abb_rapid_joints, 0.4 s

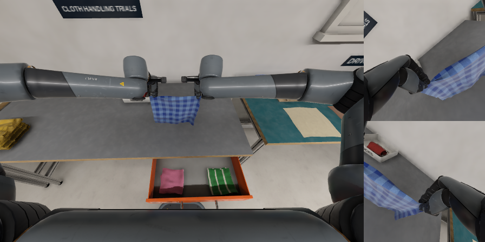R joints 84 60 -87 114 53 -67 84, 611 -80 1080, -1 0 -100, 100 0 -1, 0, tips 15 36 124, 24 49 125, 6 53 125, -13 47 121. L joints 92 69 -98 118 53 -57 84, 613 136 1081, 2 1 -100, -100 0 -2, 0, tips 13 -42 122, 23 -45 123, 6 -53 126, -13 -47 121. Torso joints 737. Base. Head 0 52. Camera 125 0 1484, 62 0 -79, 0 -100 0
T_ROB_R: MoveAbsJ [84.0,60.0,-86.8,114.5,53.2,-66.6,83.8], vmax, fine, tool0;
T_ROB_R: g_MoveTo 0.0;
T_ROB_R: Set_thumb [15.4,36.5,123.8];
T_ROB_R: Set_index [23.7,49.5,124.6];
T_ROB_R: Set_middle [5.6,53.3,125.5];
T_ROB_R: Set_ring [-12.6,47.4,121.2];
T_ROB_L: MoveAbsJ [91.6,69.2,-98.3,117.9,53.5,-57.1,83.9], vmax, fine, tool0;
T_ROB_L: g_MoveTo 0.0;
T_ROB_L: Set_thumb [12.5,-42.1,122.2];
T_ROB_L: Set_index [23.3,-44.7,122.8];
T_ROB_L: Set_middle [5.6,-53.2,126.4];
T_ROB_L: Set_ring [-12.6,-47.4,121.2];
Set_torso [736.5];
Set_base [0.0,0.0,0.0];
Set_head [-0.1,52.0];

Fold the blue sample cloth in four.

T_ROB_R: Set_thumb [18.5,54.3,117.2];
T_ROB_R: Set_index [22.8,39.6,120.0];
T_ROB_R: Set_middle [5.6,46.9,122.3];
T_ROB_R: Set_ring [-12.1,47.4,121.2];
T_ROB_L: Set_thumb [19.0,-54.5,117.3];
T_ROB_L: Set_index [22.7,-39.1,120.8];
T_ROB_L: Set_middle [5.6,-45.0,122.2];
T_ROB_L: Set_ring [-13.0,-47.2,121.2];
Set_head [0.0,52.0];
